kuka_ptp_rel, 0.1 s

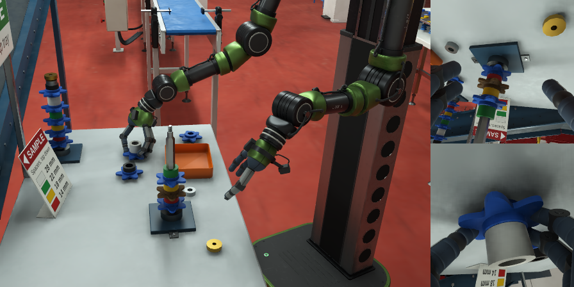R joints 12 14 56 -6 -25 -121, 637 -276 23, 39 42 -82, -60 79 12, 46, tips 0 -32 145, 12 35 147, -12 27 145. L joints 8 -5 103 -3 -53 -123, 555 225 163, 36 -44 -82, 65 75 -12, 83, tips 0 51 145, 12 -50 147, -12 -49 147. Torso joints 740. Base. Camera 1108 1103 809, -44 -77 -46, -88 48 3

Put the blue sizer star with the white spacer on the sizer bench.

R: GRIP(50.3)
R: SET_thumb({thumb_x 0.0, thumb_y -1.6, thumb_z 0.0})
R: SET_index({index_x 0.0, index_y 1.5, index_z 0.0})
R: SET_middle({middle_x 0.0, middle_y 1.4, middle_z -0.1})
